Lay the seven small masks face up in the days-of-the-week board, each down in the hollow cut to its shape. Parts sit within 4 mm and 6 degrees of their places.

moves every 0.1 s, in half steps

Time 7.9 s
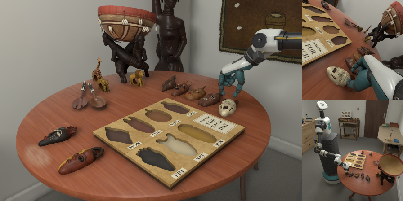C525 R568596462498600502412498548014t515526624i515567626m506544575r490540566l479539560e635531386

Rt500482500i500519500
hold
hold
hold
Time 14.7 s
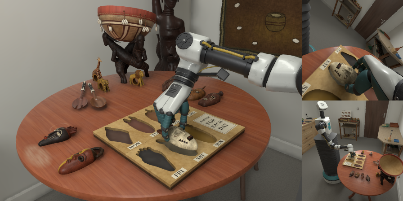C525 R512598399498600498429498429032t515512624i516574625m506545563r490542556l478541551e582544363

R499522498
R499514498
hold
hold
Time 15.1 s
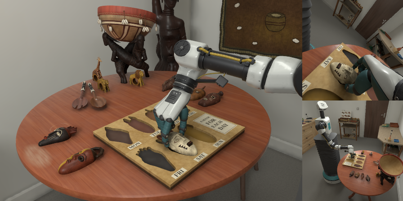C525 R512602399498600498430498429032t515512624i516574625m506545563r490542556l478541551e581544363

R501498497
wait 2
Rt501510499i500491498
R501496497t500499500i500499500
R501494497t500498500i500502500
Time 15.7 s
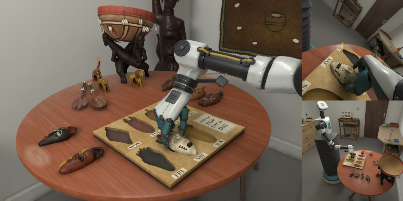C525 R512602399498600498430498429034t515511624i515575625m506545563r490542556l478541551e582544363

R501492497t500496500i501504500
R499482498t500493500i500511500m500499503r500499502l500499502
R499470498t500497500m500499506r500497503l500499504
R503454501500504500500r500499506l500499503
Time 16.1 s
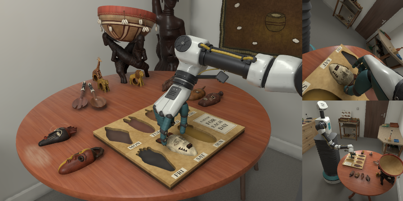C525 R512598399498600498430498429043t515506624i515585625m506544567r490540559l478540554e582544363

R507448506500508500500t500502500i500502500m500500506r500499504l501499505
R515460520500520500500m500500506r500500503l501499504
R523480538500534500500r500500502l501499504
R536494556500552500500r500500502
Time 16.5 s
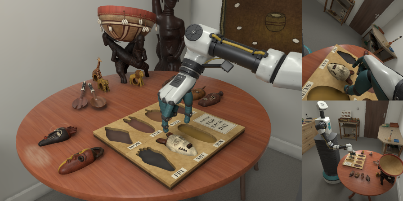C525 R515592405498600499418498443042t515508624i515586625m506544573r490540563l479539558e588545365

R544496570500564500500r500500502
R549498577500572500500m500500501r500500502l500500501
R550496579500574500500r500500502
R550496579502574499500
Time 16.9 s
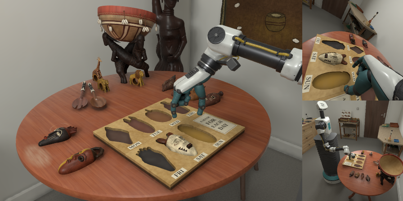C525 R525592421498600499401498489042t515508624i515586625m506544574r490540565l479539560e603546368

R550498579502574499500
R547498578500574500500
R548498579500574500500
R549498581502574499500
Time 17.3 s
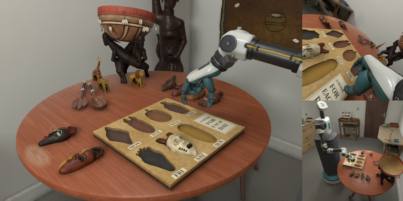C525 R535591437498600500408498540042t515508624i515586625m506544574r490540566l479539560e612545370

R550498579502574499500
R550498579502576499500
R551498580502576499500
R549498581502574499500
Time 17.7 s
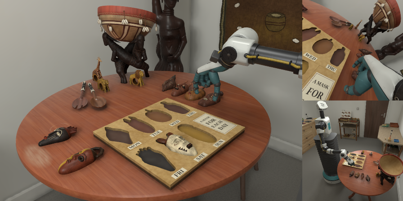C525 R546592454498600501440498580042t515508624i515586625m506544574r490540566l479539560e614545372

R549498581501574497500
R548498579499574498500
R547496578499574498500
R544496570501568497500
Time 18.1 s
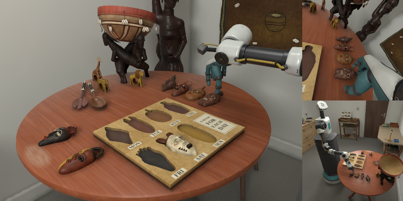C525 R556591470499600501487498599042t515508624i515586625m506544574r490540566l479539560e607542378

R538498562501560497500
R527498543501542497500
R518498525501528497500
R508498509
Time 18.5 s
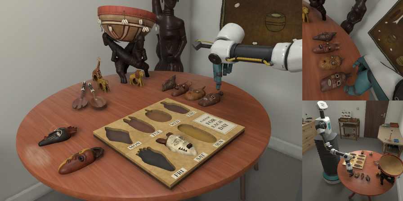C525 R561592479500600502514498599042t515508624i515586625m506544574r490540566l479539560e600538384

R503496501500504500500
hold
hold
hold
B500500502
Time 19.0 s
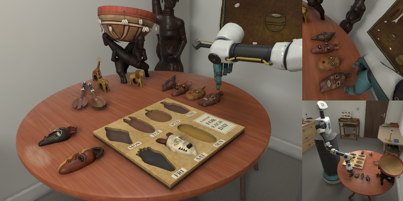C525 R561592479500600502514498599042t515508624i515586625m506544574r490540566l479539560e599537384

B501499510
B502497521
B504496532
B505495542
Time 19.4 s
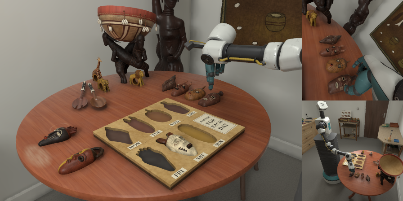C525 R551592478500600502508498600042t515508624i515586625m506544574r490540566l479539560e594537386

B506494551
B507493560
B508492566
B508492571
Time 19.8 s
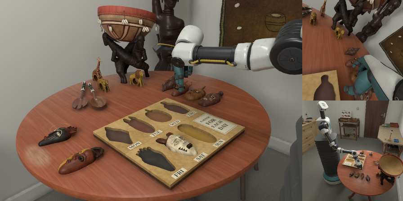C525 R519592474500600502491498600042t515508624i515586625m506544574r490540566l479539560e578537391

B509492576
B509491579
B509491580
B509491578
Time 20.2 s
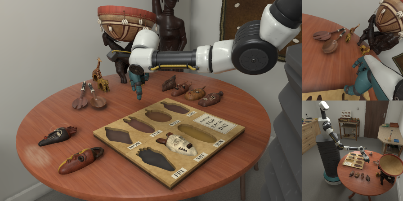C525 R478592460500600502468498595042t515508624i515586625m506544574r490540566l479539560e555537393

B509491575
B508492572
B508493567
B507493560
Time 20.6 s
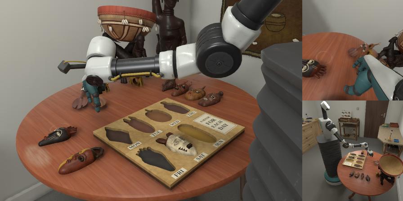C525 R445592438499600502448498585042t515508624i515586625m506544574r490540566l479539560e535537389

B506494552
B504495543
B503496533
B503497522
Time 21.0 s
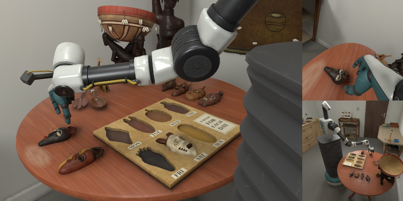C525 R427592421499600502437498578042t515508624i515586625m506544574r490540566l479539560e523537385

B502499511
hold
hold
hold
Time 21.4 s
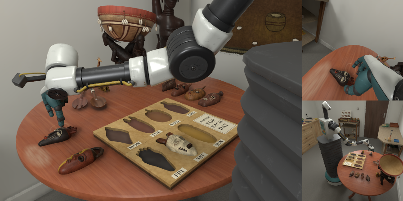C525 R424592418499600502435498576042t515508624i515586625m506544574r490540566l479539560e521537384

hold
hold
hold
hold
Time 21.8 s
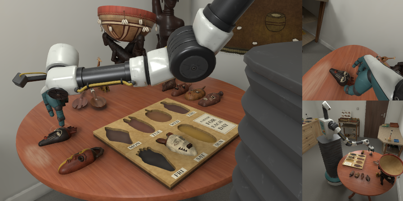C525 R424592419499600501435498576042t515508624i515586625m506544574r490540566l479539560e521537384

R503502501
R505512502
R506526504500502500500
R505536507
